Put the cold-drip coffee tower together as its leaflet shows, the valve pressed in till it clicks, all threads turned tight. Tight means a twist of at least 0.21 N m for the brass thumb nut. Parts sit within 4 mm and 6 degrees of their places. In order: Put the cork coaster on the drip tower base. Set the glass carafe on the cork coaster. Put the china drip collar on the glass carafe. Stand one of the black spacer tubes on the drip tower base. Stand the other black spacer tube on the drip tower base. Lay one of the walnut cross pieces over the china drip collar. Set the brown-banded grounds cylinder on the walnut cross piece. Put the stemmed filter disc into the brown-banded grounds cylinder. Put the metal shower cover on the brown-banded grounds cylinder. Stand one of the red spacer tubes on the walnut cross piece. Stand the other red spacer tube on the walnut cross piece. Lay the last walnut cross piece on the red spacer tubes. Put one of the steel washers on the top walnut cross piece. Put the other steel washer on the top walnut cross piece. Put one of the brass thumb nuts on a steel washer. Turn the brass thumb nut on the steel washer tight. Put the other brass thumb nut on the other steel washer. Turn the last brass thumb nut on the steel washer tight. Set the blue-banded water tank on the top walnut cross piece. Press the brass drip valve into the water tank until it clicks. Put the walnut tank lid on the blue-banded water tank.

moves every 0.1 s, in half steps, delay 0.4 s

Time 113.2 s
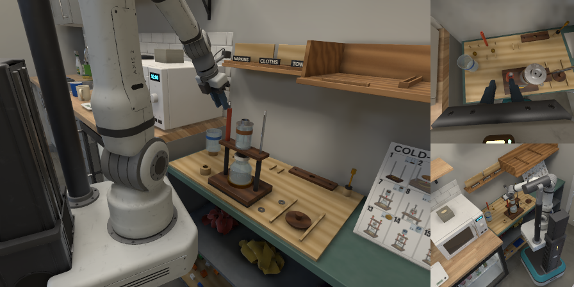C523 R505546456538587532565500424032e456453360

R552546583502504500500
R557546581
R559548582
R563548578502502500500
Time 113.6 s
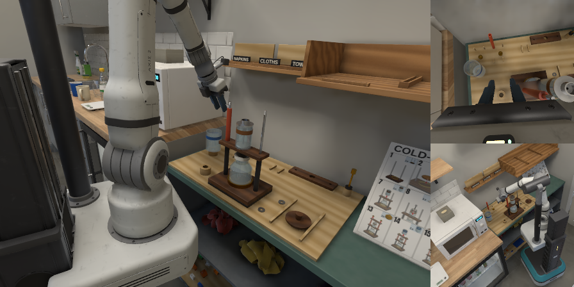C523 R508554472537588530564500423033e462454377

R563548576
R566550574502502498500
R566552570
R565554562
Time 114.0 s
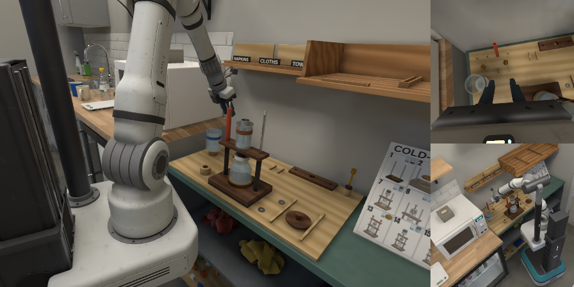C523 R518564489537588530562500422033e470460398

R558554555502502498500
R547550542
R535542528
R520524515
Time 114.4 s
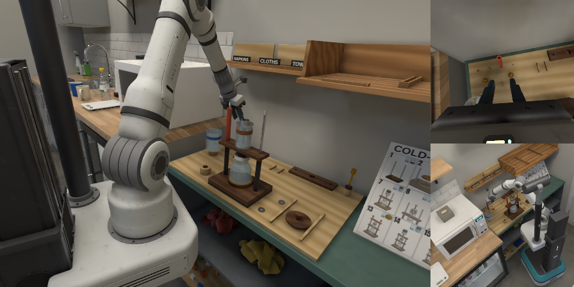C523 R532576505538588530561500421033e481473418

hold
hold
hold
hold
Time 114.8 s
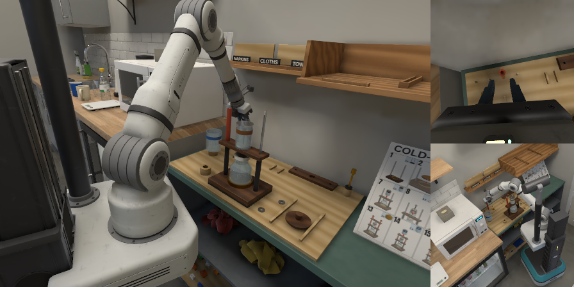C523 R540585513539587530560500420033e485480425

hold
hold
R508516503500500498500
R515530508
R521544513
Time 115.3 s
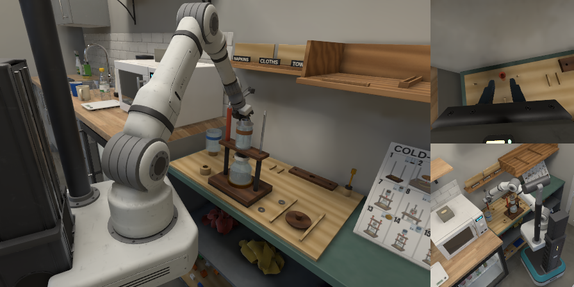C523 R541586514539587530560501420033e486481426

R520542515
R517536512
R511524509
R505512505
hold
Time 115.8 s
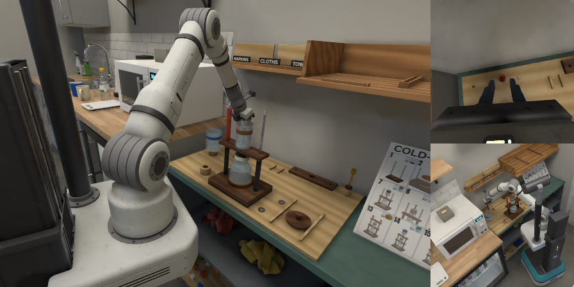C523 R544592515540587530560500420033e489486430

hold
R500500500500498500467
hold
R500500500500500500500
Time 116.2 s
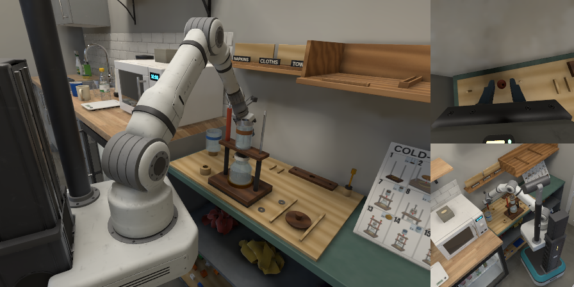C523 R546596517540587530560500420033e490489432

hold
hold
hold
hold
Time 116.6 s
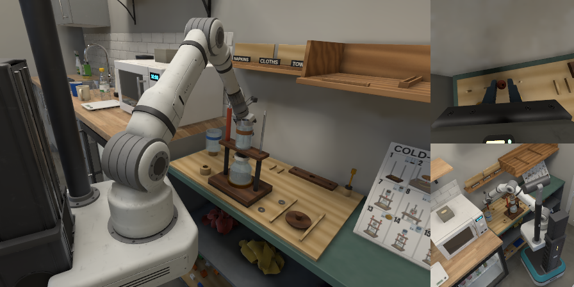C523 R546597517539587531561500421019e490489432

hold
R500476500
R500452498
R499424490
R497412475
R494406451
R492408433
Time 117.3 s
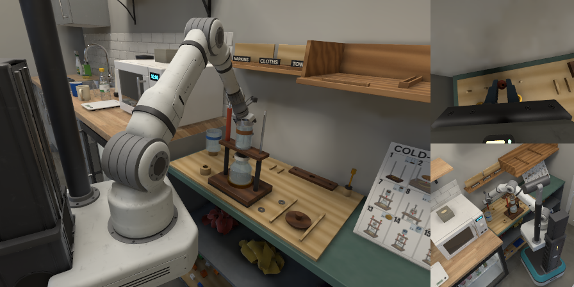C523 R546596517540587530561500421017e490489432

R492416418
R492418416
R492420414
R492418416
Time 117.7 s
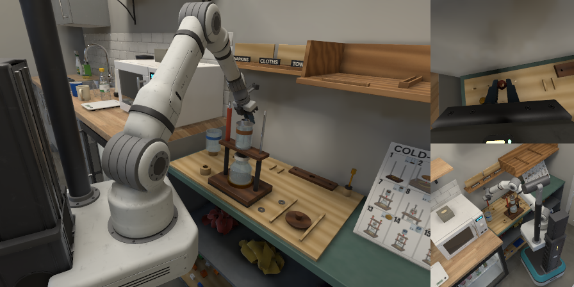C523 R545579513540586531561500421017e487479423

R492420414
R492420416
R494420415
R494420415
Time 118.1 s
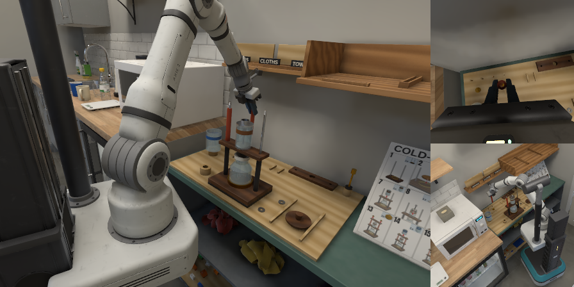C523 R544562496540586531561500421017e481466406

R494420415
R494420415498502500500
R494422415
R494424413
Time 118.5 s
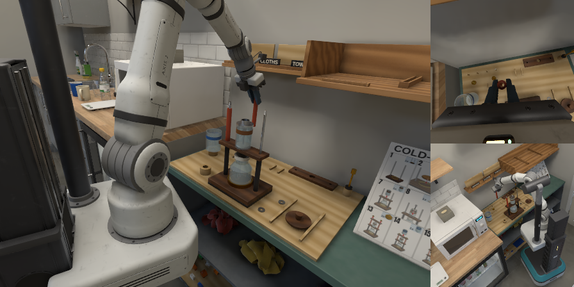C523 R543544477540586531561500421017e472457385

R495426411500502500500
R495428407
R496436403
R494444401
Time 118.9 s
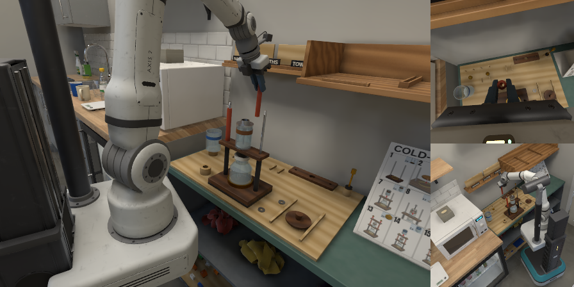C523 R542530462540586530560500420017e465454373

R494460403
R493478410
R494504433
R497518457
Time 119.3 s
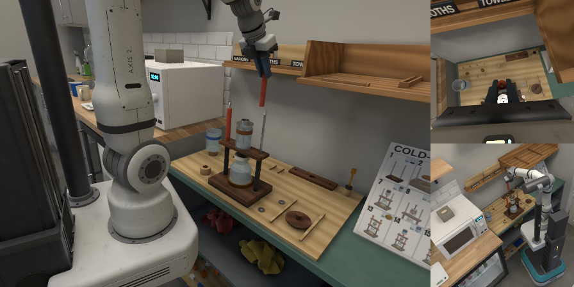C523 R541515441540586530560500420017e451453356

R500518482
R501508494
hold
hold
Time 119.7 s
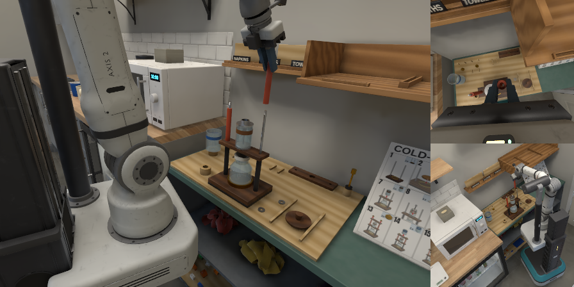C523 R540511426540586531560500420017e443454351

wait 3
R500502500
R500506500
R500508500
R500510500
R500510500
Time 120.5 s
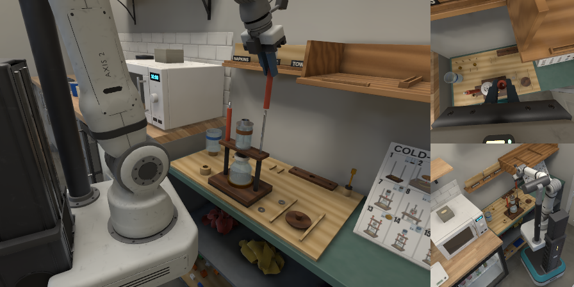C523 R540513424540586530560500420017e442455351

R500510500
R500508500
hold
hold
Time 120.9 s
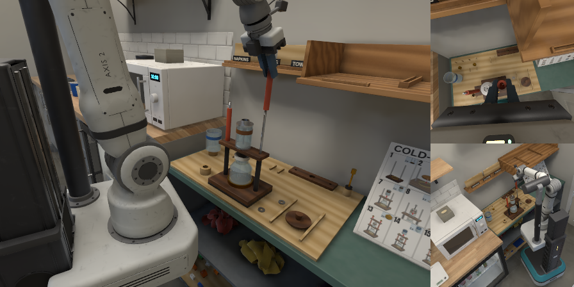C523 R540515424540586530559500420017e442455351

hold
R500518500
R500540500
R500568500
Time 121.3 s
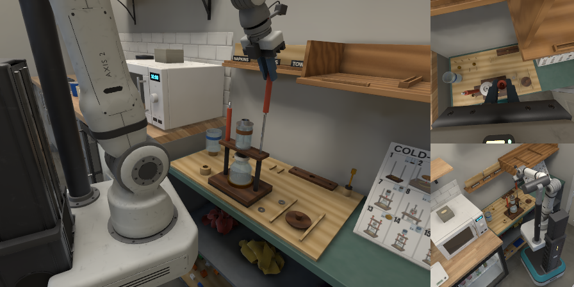C523 R540516424540586530559500420017e442455351

R498598498498502502500
R504630502
R502608502
R498592498500500500500
R498580500
